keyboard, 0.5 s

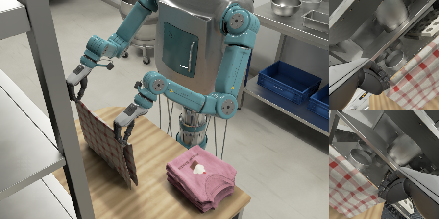R -342 795 1071, -10 99 -9, -74 -14 -66, 0, tips 16 44 123, 23 55 125, 5 54 124. L -136 795 841, -10 99 -9, 74 13 66, 0, tips 16 -42 123, 23 -56 125, 4 -53 124. Base. Camera 1848, 0 62 78, 100 0 0

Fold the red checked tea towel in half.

R> d1 f20 w1 L> d1 f20 w1
